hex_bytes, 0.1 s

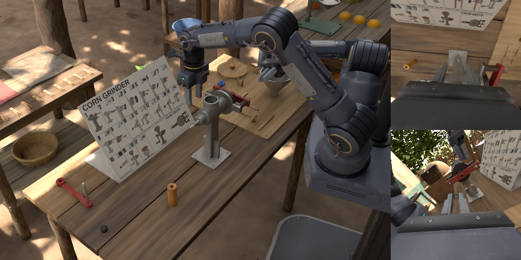R 246 834 1298, -62 12 -78, -66 46 59, 14. L -11 811 1144, 0 100 0, 62 0 79, 43. Base. Camera 1856, 0 64 77, 100 1 0

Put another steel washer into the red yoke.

7DC7B295083785A828FFF8008008008008008009AD800800800
